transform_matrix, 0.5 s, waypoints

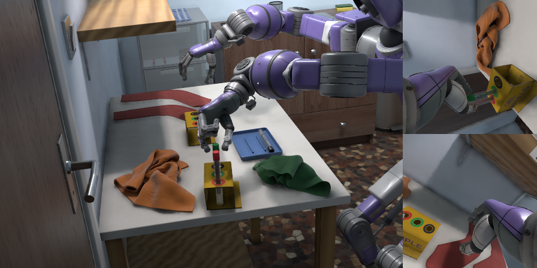R 530 -430 930, 26 -8 -96, 92 -28 28, 57, tips 15 11 124, 21 83 125, 4 83 125, -12 83 122. L 639 26 914, 27 80 -53, -95 33 1, 14, tips 15 -26 124, 15 -67 126, 7 -43 70, -10 -41 64. Base. Camera 972 993 1432, -27 -86 -43, -94 33 -8
right matrix: 0.292 0.919 0.265 0.530 0.957 -0.280 -0.081 -0.430 0.000 0.277 -0.961 0.930; gripper: 0.057; thumb: 0.015 0.011 0.124; index: 0.021 0.083 0.125; middle: 0.004 0.083 0.125; ring: -0.012 0.083 0.122
left matrix: -0.181 -0.945 0.272 0.639 -0.500 0.326 0.802 0.026 -0.847 0.009 -0.532 0.914; gripper: 0.014; thumb: 0.015 -0.026 0.124; index: 0.015 -0.067 0.126; middle: 0.007 -0.043 0.070; ring: -0.010 -0.041 0.064
base: 0.000 0.000 0.000

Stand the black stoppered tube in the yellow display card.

right matrix: 0.295 0.920 0.260 0.530 0.956 -0.283 -0.082 -0.430 -0.002 0.273 -0.962 0.930; gripper: 0.058; middle: 0.004 0.084 0.125; ring: -0.012 0.084 0.122
left matrix: -0.199 -0.948 0.249 0.621 -0.589 0.319 0.742 0.006 -0.783 0.001 -0.622 0.947; gripper: 0.013; thumb: 0.015 -0.027 0.124; index: 0.015 -0.067 0.125; middle: 0.006 -0.044 0.074; ring: -0.010 -0.040 0.066
